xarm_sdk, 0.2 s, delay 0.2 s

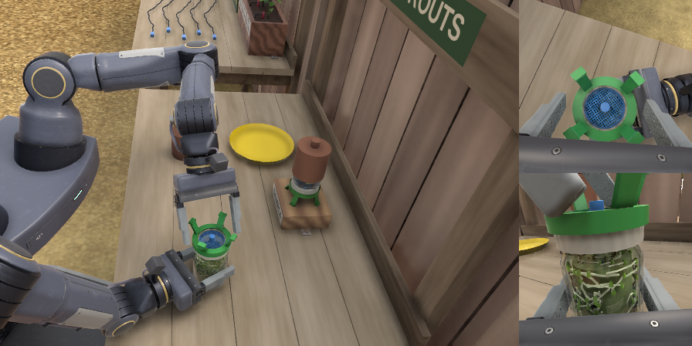R 548 -14 51, 61 79 0, 79 -61 0, 70. L 535 -27 141, 33 -44 -83, -80 -60 0, 90. Camera 694 -566 764, -12 76 -63, 96 25 12
right.set_servo_cartesian([548.1, -14.0, 51.1, -172.0, -89.8, 44.3])
right.set_gripper_position(542)
left.set_servo_cartesian([535.4, -26.7, 140.6, -179.8, -33.4, -52.9])
left.set_gripper_position(698)

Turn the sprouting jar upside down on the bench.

right.set_servo_cartesian([548.0, -12.2, 58.3, -261.6, -89.0, 133.9])
right.set_gripper_position(466)
left.set_servo_cartesian([504.6, 17.3, 205.9, -179.7, -33.9, -52.4])
left.set_gripper_position(675)
